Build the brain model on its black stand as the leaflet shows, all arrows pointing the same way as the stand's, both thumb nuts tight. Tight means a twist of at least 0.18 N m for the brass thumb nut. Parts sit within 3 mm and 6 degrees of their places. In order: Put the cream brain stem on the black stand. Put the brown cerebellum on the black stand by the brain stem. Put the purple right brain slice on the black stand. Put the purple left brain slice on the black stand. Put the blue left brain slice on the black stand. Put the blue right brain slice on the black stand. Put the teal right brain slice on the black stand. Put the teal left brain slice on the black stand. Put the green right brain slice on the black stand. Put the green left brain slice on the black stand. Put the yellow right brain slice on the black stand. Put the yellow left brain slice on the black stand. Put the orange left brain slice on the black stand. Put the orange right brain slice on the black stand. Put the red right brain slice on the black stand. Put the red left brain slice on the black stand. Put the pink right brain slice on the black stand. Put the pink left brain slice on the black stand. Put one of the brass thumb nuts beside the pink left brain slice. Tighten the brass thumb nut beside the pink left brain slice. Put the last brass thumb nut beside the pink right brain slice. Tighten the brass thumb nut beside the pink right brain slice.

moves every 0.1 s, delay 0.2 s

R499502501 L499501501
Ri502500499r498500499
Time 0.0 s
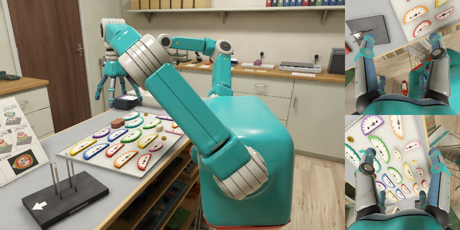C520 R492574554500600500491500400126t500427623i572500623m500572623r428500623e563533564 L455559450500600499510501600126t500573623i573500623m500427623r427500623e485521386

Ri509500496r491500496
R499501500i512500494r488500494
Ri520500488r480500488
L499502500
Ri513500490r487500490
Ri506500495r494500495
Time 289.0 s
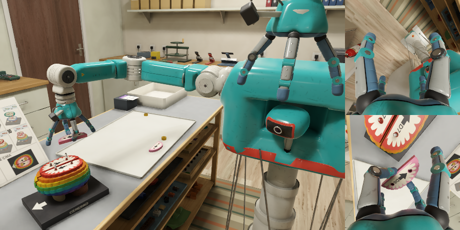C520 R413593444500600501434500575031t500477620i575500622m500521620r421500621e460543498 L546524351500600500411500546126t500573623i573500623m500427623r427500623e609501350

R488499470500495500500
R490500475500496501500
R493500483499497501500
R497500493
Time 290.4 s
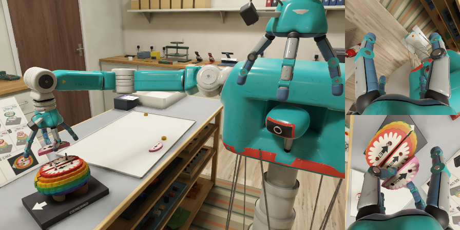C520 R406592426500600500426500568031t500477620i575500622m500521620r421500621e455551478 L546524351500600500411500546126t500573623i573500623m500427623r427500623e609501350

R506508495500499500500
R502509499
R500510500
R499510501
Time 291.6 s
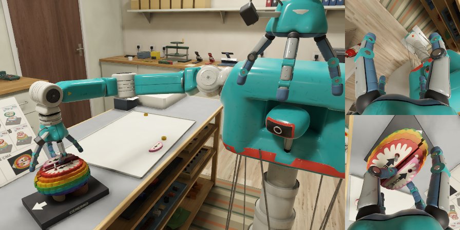C520 R410601422500600500425500567031t500477620i575500622m500521620r421500621e455556479 L546524351500600500411500546126t500573623i573500623m500427623r427500623e609501350

R499502501t500522488m500469480r501500500
Rt500508497m500488495
Rt500499500m500500501r499500500
Rt500498500m500502500r499500500
hold
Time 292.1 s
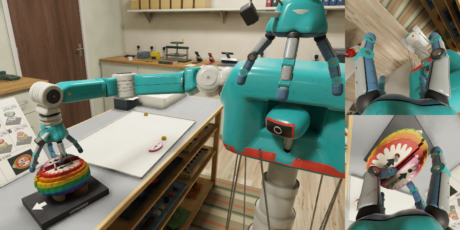C520 R410602422500600500425500567032t500476621i575500622m500521621r422500621e455556479 L546524351500600500411500546126t500573623i573500623m500427623r427500623e609501350

hold
hold
hold
R499489500
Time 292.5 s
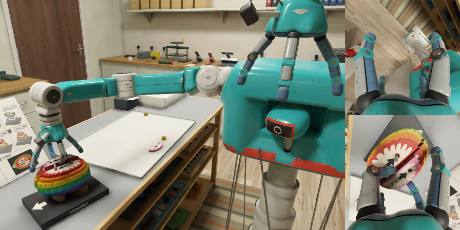C520 R410602422500600500425500567036t500474621i575500622m500523621r421500621e455556479 L546524351500600500411500546126t500573623i573500623m500427623r427500623e609501350

R500478502t500496500i501500499m500504500r499500499
R506472510500501500500t500484501i511500494m500518501r492500495
R513474518500503500500t500475502i515500491m500526502r488500492
R515484521500504500500t500470502i516500490m500531502r487500491
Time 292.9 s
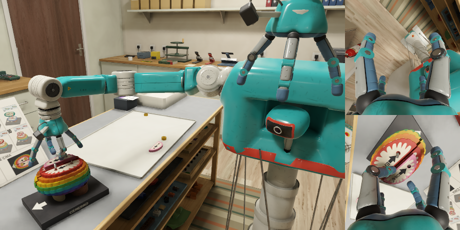C520 R411596422500600500425500567039t500472621i576500622m500525621r421500621e455554479 L546524350500600500411500546126t500573623i573500623m500427623r427500623e609501350

R513495520500505499500t500480501m500523501r491500493
R512500518500505499500i508500494m500514500r493500494
R513501518500505500500i505500496r495500496
R514500518500506500500m500503500
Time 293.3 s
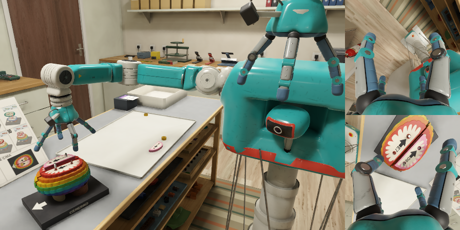C520 R418590431500600500430500571100t500442623i592500612m500555623r408500612e457546489 L546524351500600500411500546126t500573623i573500623m500427623r427500623e609501350

R514501518500506499500i502500498e510482519
R515504517500506499500e508503520
R514505519500507499500e507520522
R513504521500508500500i502500498e507529522
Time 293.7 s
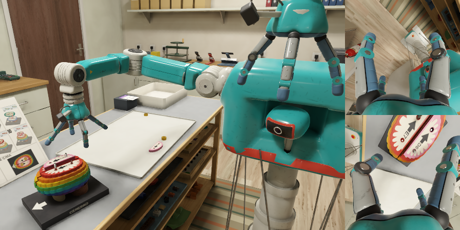C520 R424591438500600500437500577105t500441623i595500609m500559623r404500608e462537499 L546524351500600500411500546126t500573623i573500623m500427623r427500623e609501350

R514504522500509500500e508526519
R520507528500512500500e514528526
R529512540501518499500e524529538
R534516548501523500500e532516545
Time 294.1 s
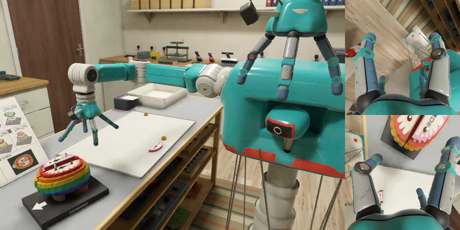C520 R431592447500600500447500585105t500441623i595500610m500560623r404500609e465548508 L546524351500600500411500546126t500573623i573500623m500427623r427500623e609501350

R536518550501525500500e538511546
R536520548500525499500e544516544
R534522547500525499500
R534523548500524500500
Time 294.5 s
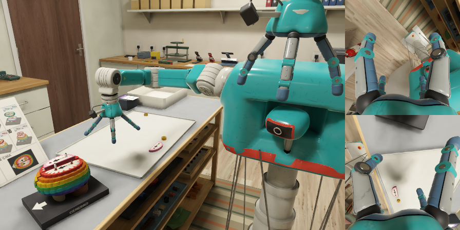C520 R448599466499600500479500598106t500441623i595500610m500560623r404500609e480558526 L546524351500600500411500546126t500573623i573500623m500427623r427500623e609501350

R535524548500523500500
R535524547501522499500e564521526
R534525547501520499500
R532524545500517500500
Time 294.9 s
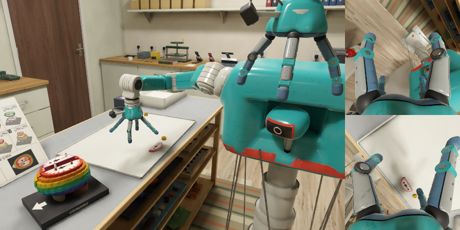C520 R464609486499600500515500599106t500441623i595500610m500560623r404500609e504567541 L546524351500600500411500546126t500573623i573500623m500427623r427500623e609501350

R530521541500514500500e565506508
R524516532500510500500e553513499
R516512522500506499500e538513496
R508507513501503499500e522506498
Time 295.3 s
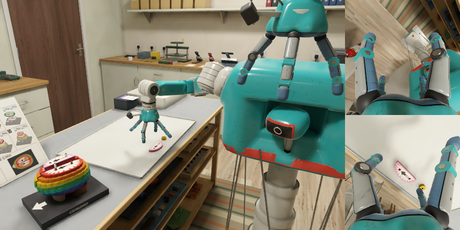C520 R478618503500600500539500592106t500441623i595500610m500560623r404500609e533572546 L546524351500600500411500546126t500573623i573500623m500427623r427500623e609501350

R502503506
R500501501500500500500
hold
hold
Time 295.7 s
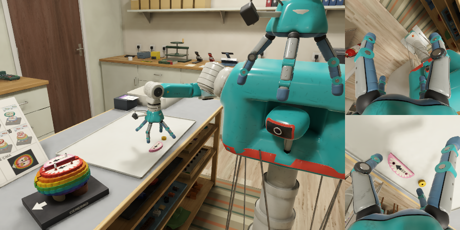C520 R482621507500600500543500590106t500441623i595500610m500560623r404500609e542576544 L546524351500600500411500546126t500573623i573500623m500427623r427500623e609501350

R499502501
R499510501500499500500
R499519501500498500500
R499524501
R499524501500499500500
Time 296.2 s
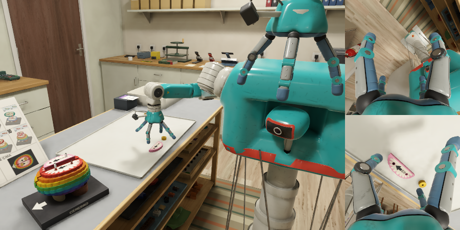C520 R482622507500600500542500591106t500441623i595500610m500560623r404500609e543577544 L546524351500600500411500546126t500573623i573500623m500427623r427500623e609501350

R499521501
R499517501
R499510501
hold
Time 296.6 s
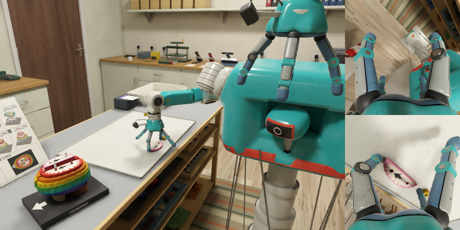C520 R482632507500600500540500591106t500441623i595500610m500560623r404500609e544581542 L546524351500600500411500546126t500573623i573500623m500427623r427500623e609501350

R500503501500500499500t500505500i502500498m500492500
Rm500490500
Rm500495500
Rm500494500
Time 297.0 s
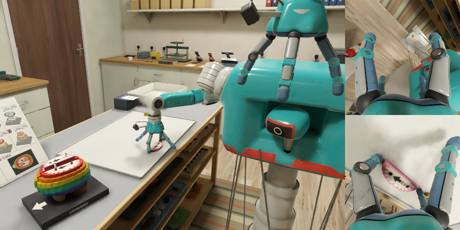C520 R482634507499600500540501592105t500441623i595500610m500560623r404500609e545581541 L546524351500600500411500546126t500573623i573500623m500427623r427500623e609501350

Rm500494500
Rt500501501m500498501
Rt500516501i500500499m500476499r501500501
Rt500533496i498500502m500456489r504500503
Rt500544489i496500504m500443476r506500505
Rt500542489i495500504m500448478
